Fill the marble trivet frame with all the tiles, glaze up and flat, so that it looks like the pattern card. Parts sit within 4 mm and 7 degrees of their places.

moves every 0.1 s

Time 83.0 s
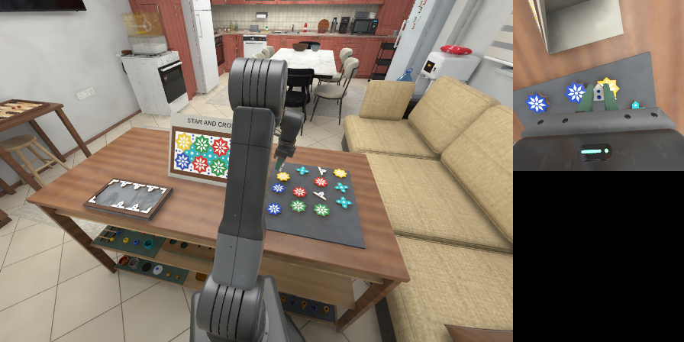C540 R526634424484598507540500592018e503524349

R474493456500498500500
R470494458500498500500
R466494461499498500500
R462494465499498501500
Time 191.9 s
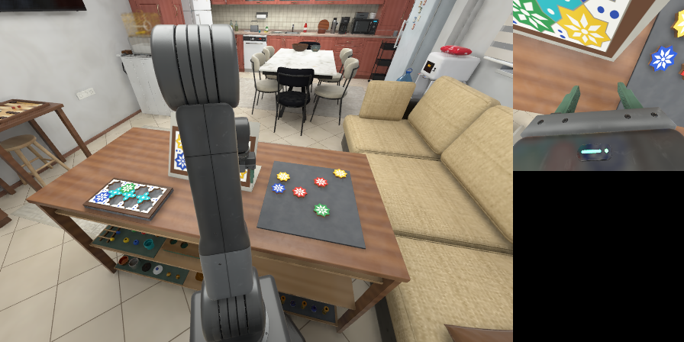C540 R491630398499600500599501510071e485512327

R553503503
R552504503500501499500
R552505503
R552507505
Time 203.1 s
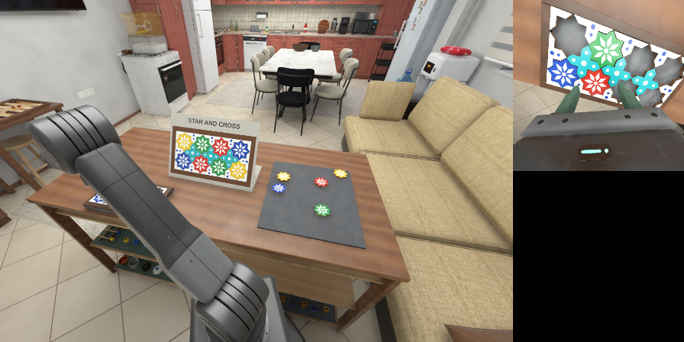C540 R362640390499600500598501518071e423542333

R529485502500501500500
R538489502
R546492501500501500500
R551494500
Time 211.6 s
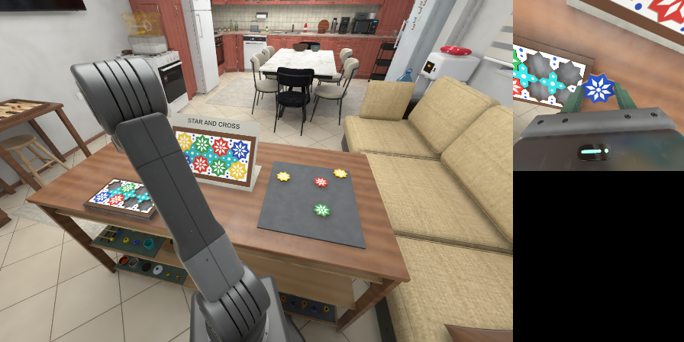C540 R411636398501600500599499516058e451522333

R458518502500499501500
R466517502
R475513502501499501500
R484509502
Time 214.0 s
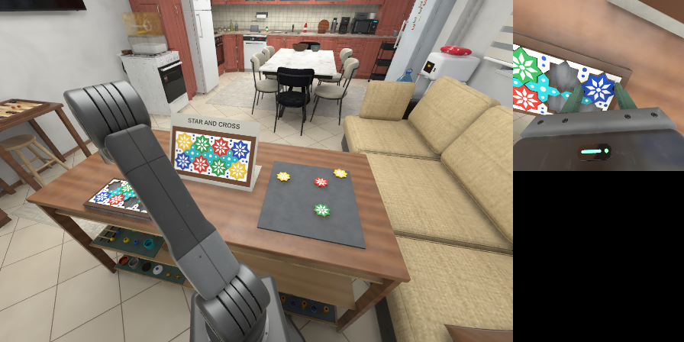C540 R396647400500600500598500517058e438533339

hold
R501499499500500501510
R501499499500500501508
hold
hold
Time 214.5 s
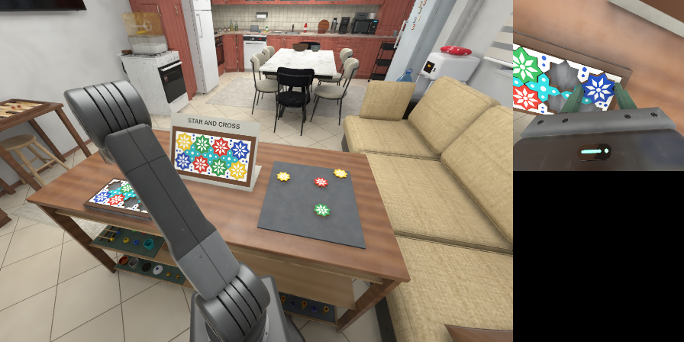C540 R396647400499600499598501517060e439532339

hold
hold
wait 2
R501491500
R502482500500500500505
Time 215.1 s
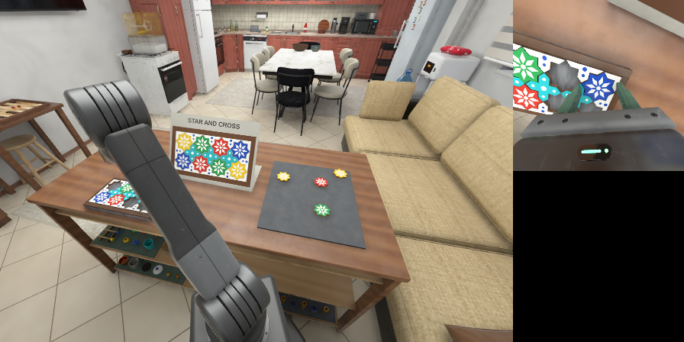C540 R396645400499600500598501517066e439532338

R509478499501499500500
R517479499501497500500
R527481498500496500500
R535483498500496500500
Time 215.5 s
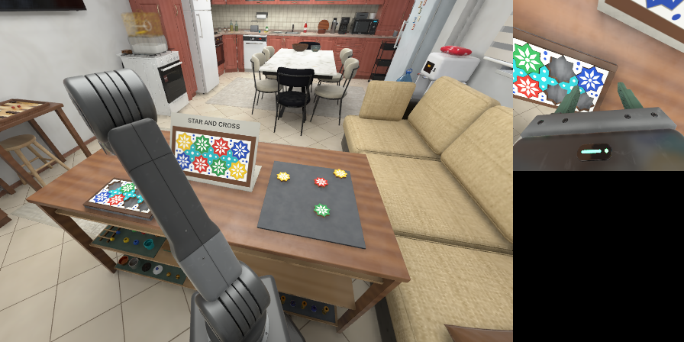C540 R403637400499600500598501521071e446526335

R542484498500495500500
R546485498500495500500
R548486497501495500500
R548486497501495500500
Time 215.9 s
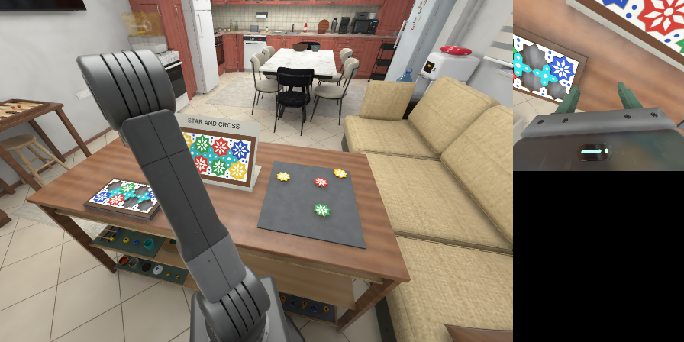C540 R422630399499600501596501529071e458519330

R548485497501495500500
R548485497500495500500
R548486498500496500500
R548487499501496500500
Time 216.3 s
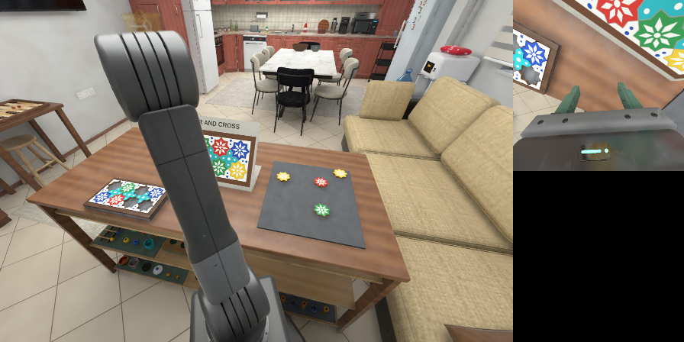C540 R443624398498600501593502535071e470513325

R548487499501495500500
R548488500500495499500
R549490502500495499500
R549491503501495500500
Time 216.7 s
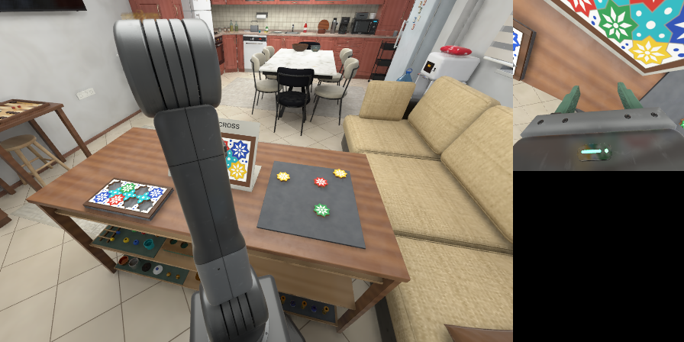C540 R465619398497600502590502543071e479510320

R549493504501495500500
R548495506501495500500
R548497509501495499500
R547500511501496499500
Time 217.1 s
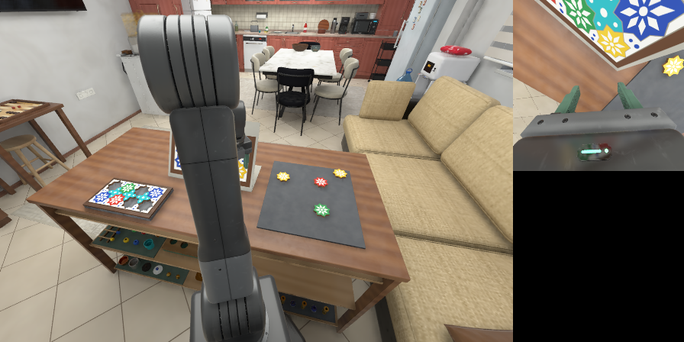C540 R486617401496600503587501550071e485510320

R546503513501496500500
R546506515500495500500
R545510518500495499500
R543513520501495499500
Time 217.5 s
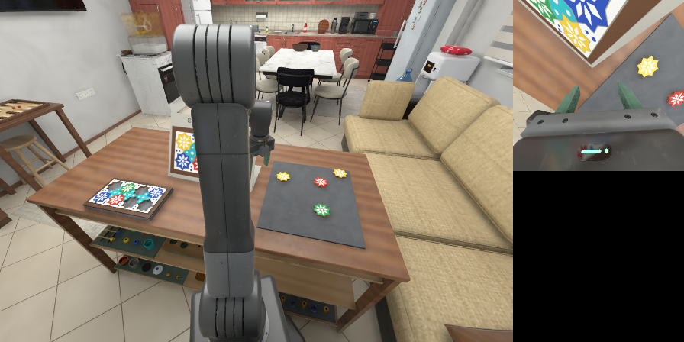C540 R506620408496600503583502556071e491512329

R540518522501495500500
R538523523501495500500
R536529525501496499500
R533532525502496499500
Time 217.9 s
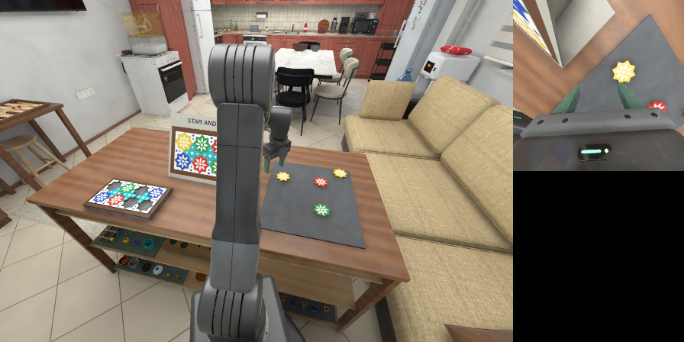C540 R524630419495600504579501562071e499520344

R528532522502495500500
R522529519501495500500
R514522514501497499500
R508516509501498499500
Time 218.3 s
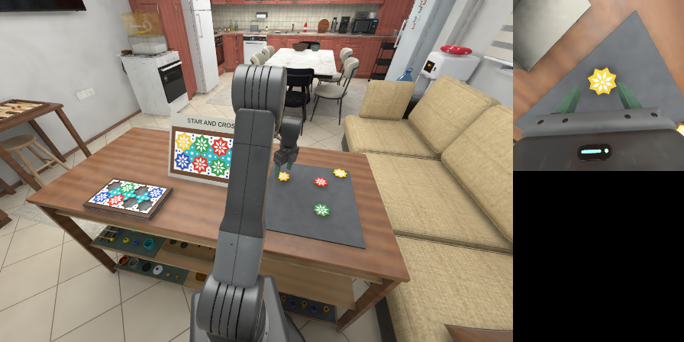C540 R534643427495600505574500567071e505529356

R504507504
R501502500
hold
hold
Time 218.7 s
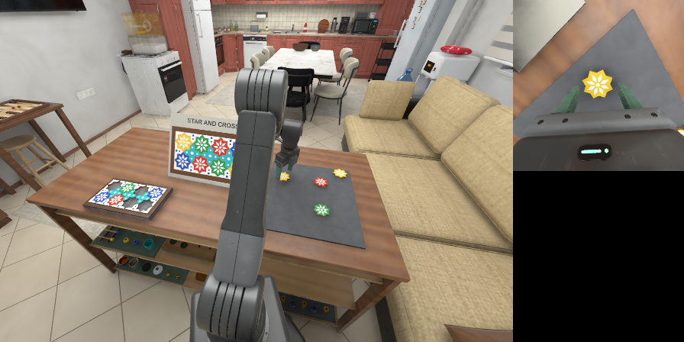C540 R535645428495600505574500568071e506531358

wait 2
R498499499
hold
R498499499
hold
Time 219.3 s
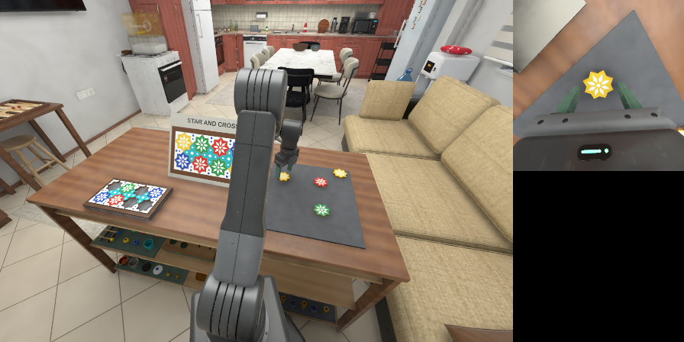C540 R534645428495600505574500568071e506531358

hold
hold
R500503499500499500500
R500507499
R500508499
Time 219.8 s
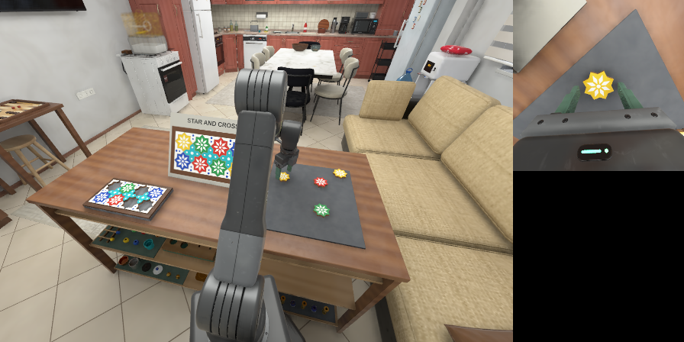C540 R534647428495600505573500568071e506531359

R500507499
R500506499
R499503499
R499501499
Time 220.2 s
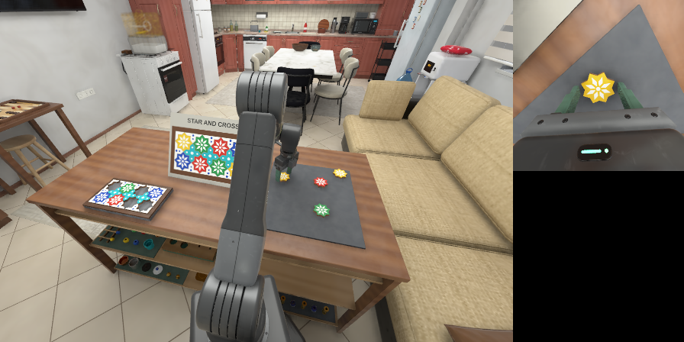C540 R535650428495600505573500568071e506533360

hold
hold
R500498499500500501477
hold
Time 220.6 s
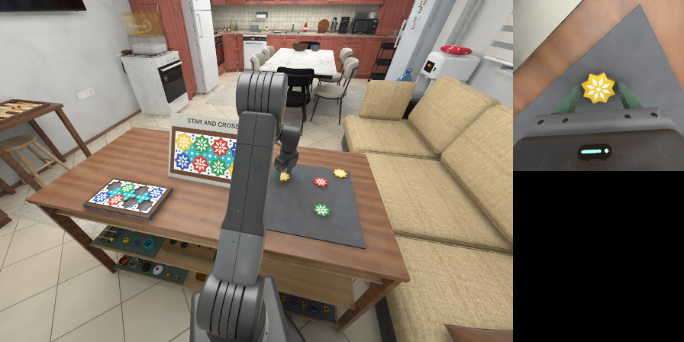C540 R535650428495600505573500568071e506533360

hold
hold
hold
hold
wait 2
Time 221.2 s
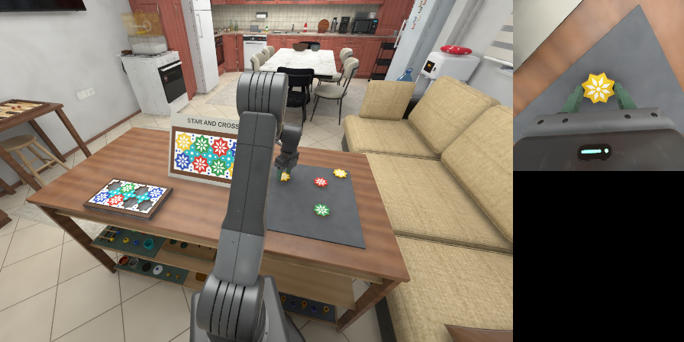C540 R535650428494600505573501568058e506533360

R499491499
R498481498
R494475492
R489474484500499499500
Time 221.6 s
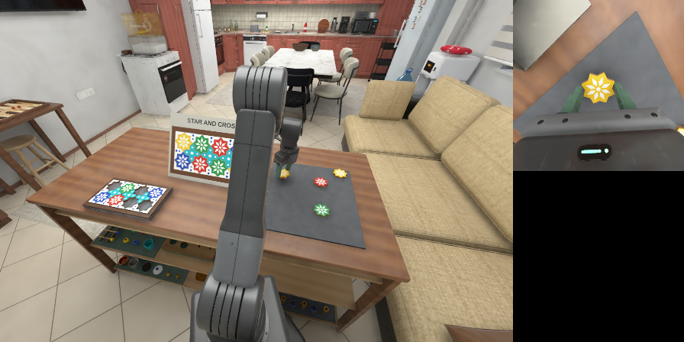C540 R533642426495600505573500568058e505529356

R482476476
R475482469500499500500
R468489464500498501500
R464493462
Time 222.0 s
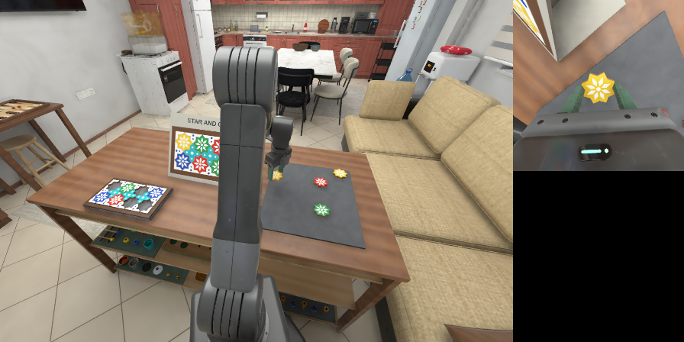C540 R521635412495600505571500570058e499520343

R460494463500498500500
R458495465
R455496468499499500500
R453496472499498501500
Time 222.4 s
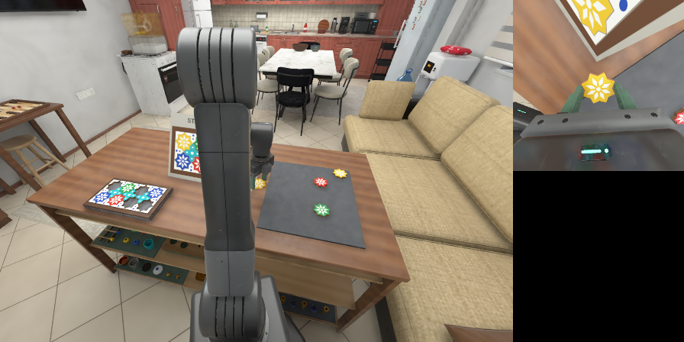C540 R502633398495600505570500572058e491513330

R451496477
R450497480500499501500
R448498485500498500500
R447499489
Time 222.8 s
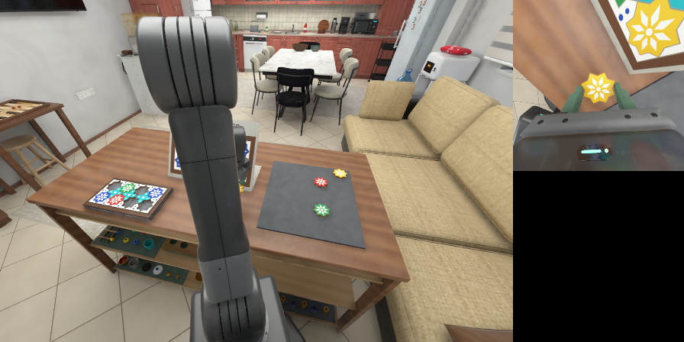C540 R480633390495600505568500573058e484510321

R446500494500499501500
R445500497500498501500
R445500501
R446501505500499501500
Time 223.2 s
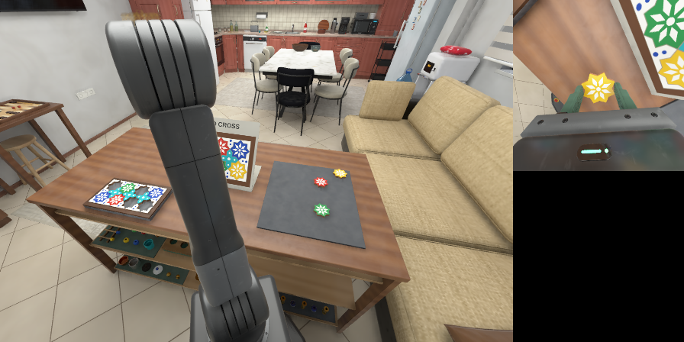C540 R456633389495600505566500575058e476511320

R446501508500498501500
R446501510
R446501512500499501500
R447502513500498501500
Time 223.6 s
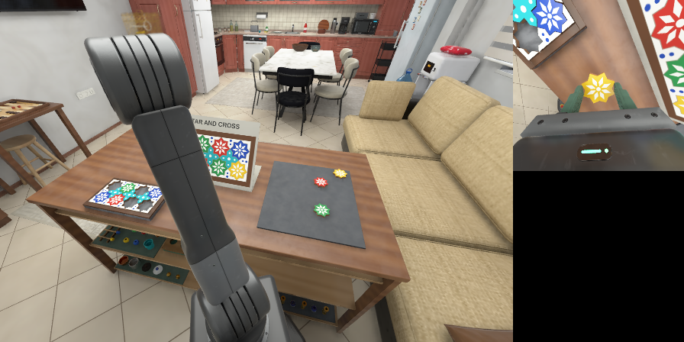C540 R432634394495600505565500576058e465514325

R447502514
R448502515500499501500
R448502515500498501500
R448502515
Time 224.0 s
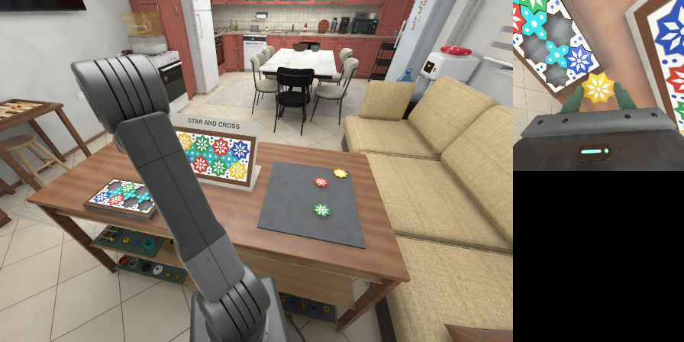C540 R409635400494600504563500578058e453521332

R449502514500499500500
R449502514500498500500
R448501513
R449501512501499501500
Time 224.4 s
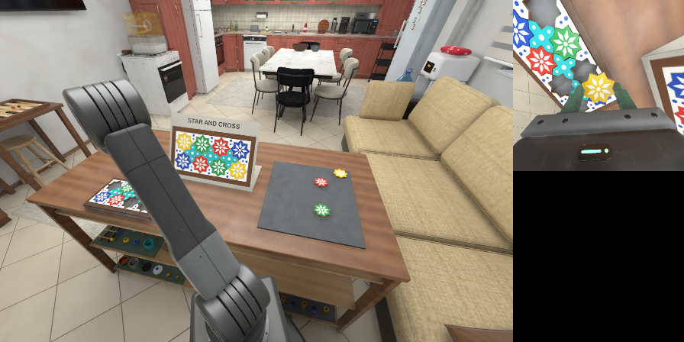C540 R386636406495600504561500579058e439532338

R449503511501498501500
R448505509
R447507507500499501500
R448508505500498501500
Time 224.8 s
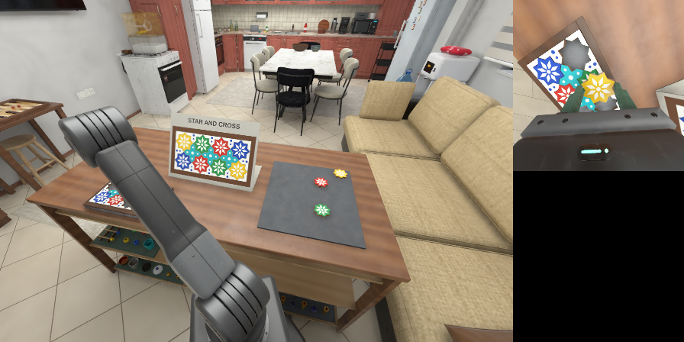C540 R362639410494600504559500581058e425546342

R455510502
R464510500
R474507499501499501500
R483504498
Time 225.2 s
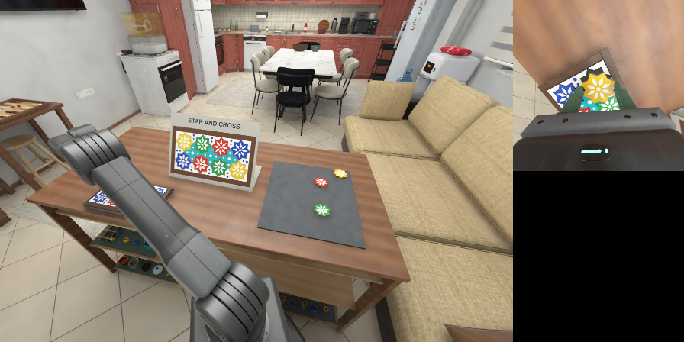C540 R348643411494600504558500582058e415560344

R492501499500499500500
R498500499
hold
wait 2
R502499499
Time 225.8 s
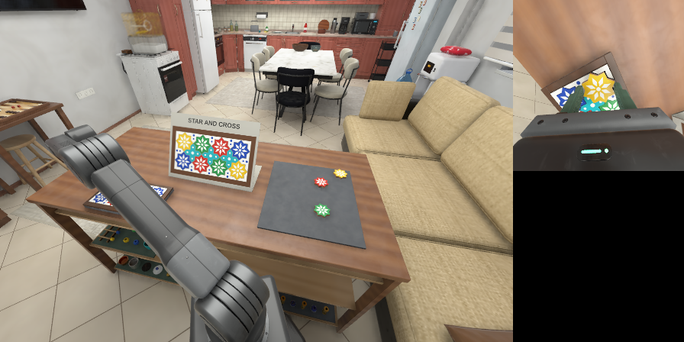C540 R346644411494600504557500582058e413563344

R503499500
R503498500
hold
hold
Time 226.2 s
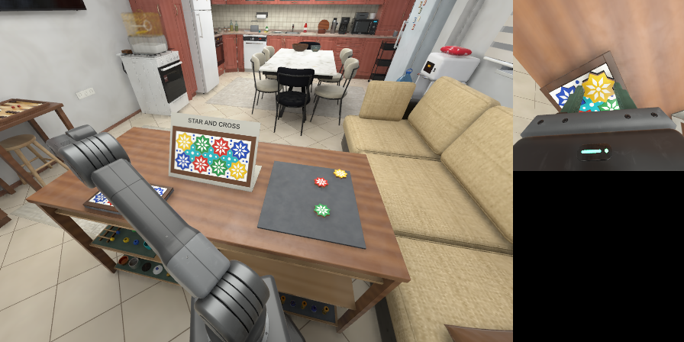C540 R347644411494600504557500582058e413562344

hold
R501500499500500501500
R500501499
R501502500
R501502499
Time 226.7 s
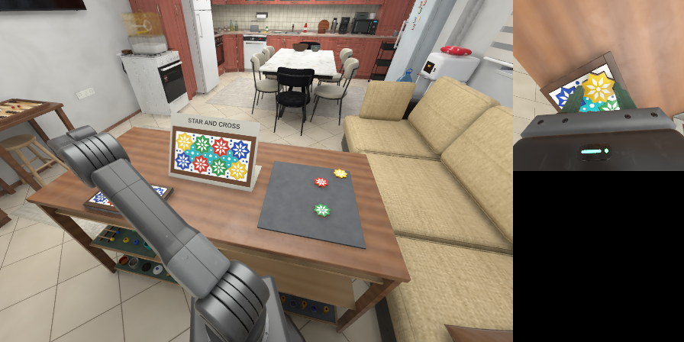C540 R346645411494600504557501582058e413562344

R501502499
R501501499
R501502500
R501502500
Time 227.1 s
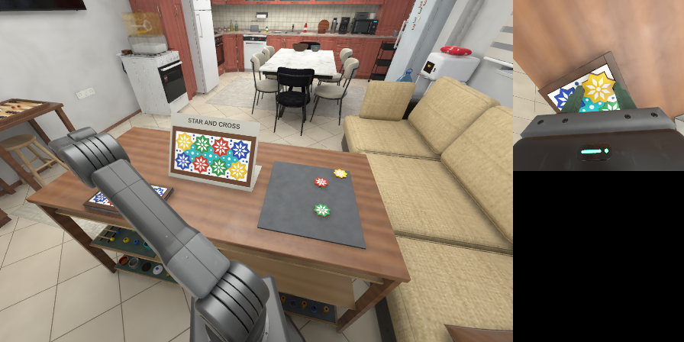C540 R346646411494600504557501582058e413563345

R501502499
R501500499
hold
hold
R501499499500500500510
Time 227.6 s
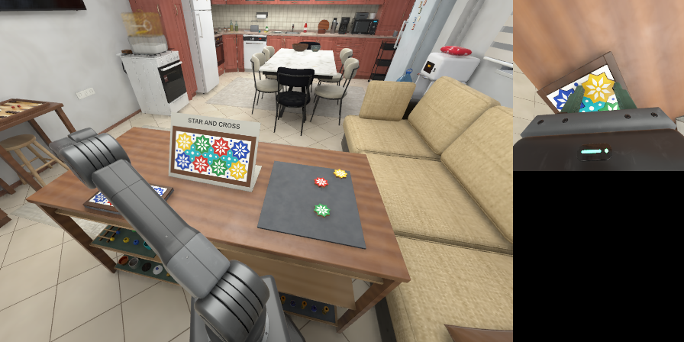C540 R346647411494600504557501582058e413563345

R501499499500500500508
hold
hold
hold
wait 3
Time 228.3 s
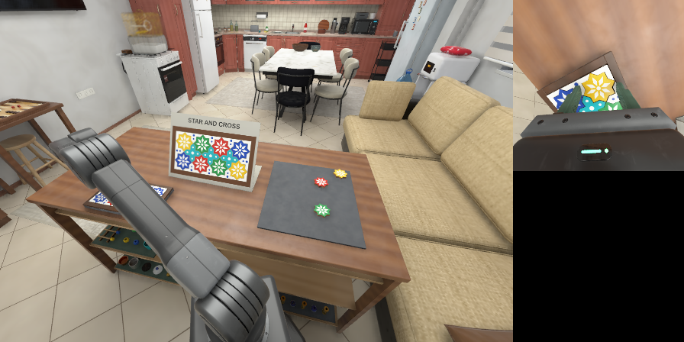C540 R346647411494600504557501582066e413563345

R501490500
R503481499500500501505
R510478497
R518480496500501500500
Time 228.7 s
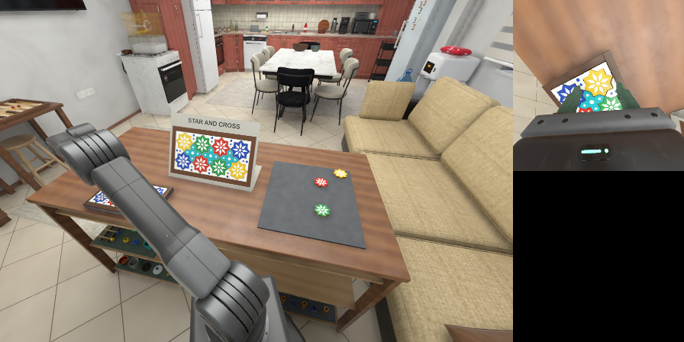C540 R348641410493600504557501582066e415559344

R527483494500502499500
R536486492500502499500
R544488491500502500500
R548491490499502500500
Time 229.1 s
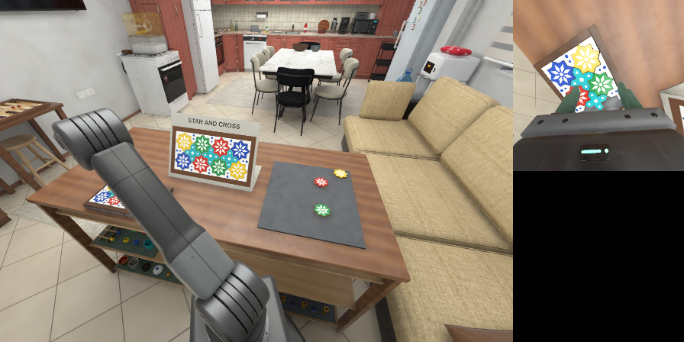C540 R363635407493600504560501580071e425544340

R550492489
R551493490500502499500
R551492490500502499500
R550493491499502499500
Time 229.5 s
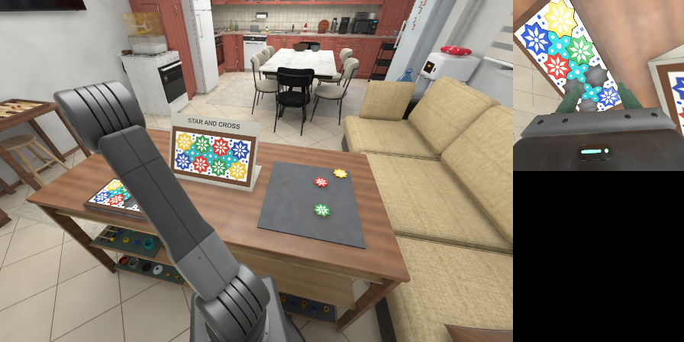C540 R385632403494600504562501579071e439531335

R550493491
R550493492500502499500
R551493492
R551493492499502500500
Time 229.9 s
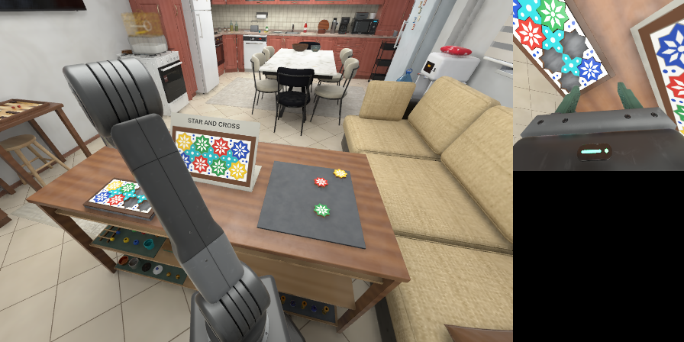C540 R407629400495600503564501577071e451521331

R551493493499502500500
R551494494500502499500
R550495494500502499500
R550495495
